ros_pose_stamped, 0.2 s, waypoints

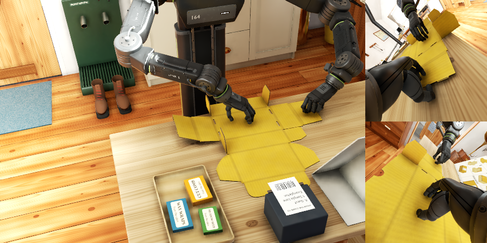R 520 -8 14, 0 1 -100, 21 98 1, 41, tips 13 16 103, 17 67 105, 4 72 105, -11 73 102, -24 74 91. L 541 248 0, 4 -14 -99, -26 96 -14, 15, tips 14 -20 90, 14 -59 91, 5 -37 62, -8 -34 55, -18 -33 50. Base. Camera 1597 -351 896, -78 11 -62, 19 98 -7
right_pose: {position: {x: 0.5203, y: -0.0081, z: 0.0143}, orientation: {x: -0.104, y: -0.995, z: -0.005, w: 0.001}}
right_gripper: {position: 0.0406}
right_thumb: {thumb_x: 0.0133, thumb_y: 0.0159, thumb_z: 0.1034}
right_index: {index_x: 0.0174, index_y: 0.0668, index_z: 0.1049}
right_middle: {middle_x: 0.0037, middle_y: 0.0715, middle_z: 0.1046}
right_ring: {ring_x: -0.0105, ring_y: 0.0729, ring_z: 0.1022}
right_little: {little_x: -0.0235, little_y: 0.0745, little_z: 0.0915}
left_pose: {position: {x: 0.5413, y: 0.2481, z: 0.0001}, orientation: {x: -0.131, y: 0.989, z: -0.071, w: 0.011}}
left_gripper: {position: 0.0150}
left_thumb: {thumb_x: 0.0142, thumb_y: -0.0202, thumb_z: 0.0905}
left_index: {index_x: 0.0141, index_y: -0.0587, index_z: 0.0911}
left_middle: {middle_x: 0.0052, middle_y: -0.0367, middle_z: 0.0624}
left_ring: {ring_x: -0.0083, ring_y: -0.0338, ring_z: 0.0555}
left_little: {little_x: -0.0180, little_y: -0.0331, little_z: 0.0501}
base: {forward: 0.0000, left: 0.0000, turn_left: 0.000}

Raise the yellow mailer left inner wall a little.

right_pose: {position: {x: 0.5202, y: -0.0107, z: 0.0056}, orientation: {x: -0.109, y: -0.994, z: -0.001, w: 0.001}}
right_gripper: {position: 0.0494}
right_thumb: {thumb_x: 0.0126, thumb_y: 0.0079, thumb_z: 0.1042}
right_index: {index_x: 0.0176, index_y: 0.0701, index_z: 0.1052}
right_middle: {middle_x: 0.0036, middle_y: 0.0703, middle_z: 0.1054}
right_ring: {ring_x: -0.0105, ring_y: 0.0728, ring_z: 0.1022}
left_pose: {position: {x: 0.5415, y: 0.2385, z: 0.0052}, orientation: {x: -0.128, y: 0.989, z: -0.070, w: 0.008}}
left_gripper: {position: 0.0152}
left_thumb: {thumb_x: 0.0149, thumb_y: -0.0208, thumb_z: 0.0904}
left_index: {index_x: 0.0136, index_y: -0.0589, index_z: 0.0913}
left_middle: {middle_x: 0.0052, middle_y: -0.0368, middle_z: 0.0631}
left_ring: {ring_x: -0.0084, ring_y: -0.0339, ring_z: 0.0562}
left_little: {little_x: -0.0173, little_y: -0.0331, little_z: 0.0485}
base: {forward: 0.0000, left: 0.0001, turn_left: 0.000}
